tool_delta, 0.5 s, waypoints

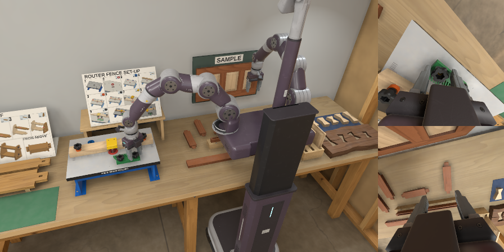R 433 915 1634, -1 100 1, 97 0 26, 68. L -270 978 1056, 1 100 -1, -68 0 -73, 50. Base. Camera 1173, 0 60 80, 100 -1 0

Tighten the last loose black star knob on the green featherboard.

R500500500500500500500 L500499499499500513476 B500500500
